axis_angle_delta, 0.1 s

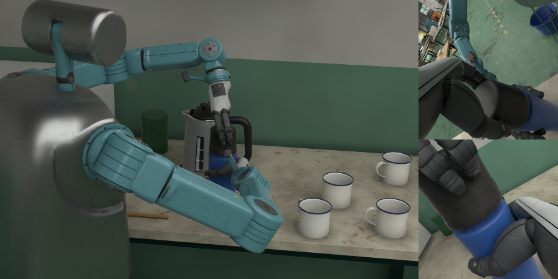R 530 56 140, -24 91 -34, 97 26 -1, 59, tips 16 13 124, 21 94 127, 4 81 125. L 537 35 248, 16 -10 -98, 53 85 0, 65, tips 15 -6 125, 21 -87 125, 4 -85 125. Camera -552 -1293 952, 57 73 -39, 79 -61 2

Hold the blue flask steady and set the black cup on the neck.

right position: 0.0 -0.1 0.0; rotation: -0.33 -0.89 0.31 0.1; gripper: 4.3; thumb: 0.2 3.5 -0.9; index: 0.0 -1.2 0.1; middle: 0.1 -1.4 -0.3
left position: 0.0 0.1 -0.2; rotation: 0.94 0.14 -0.29 0.3; gripper: 5.0; thumb: 0.0 -2.0 -0.2; index: -0.1 1.4 -0.1; middle: 0.0 0.6 0.0
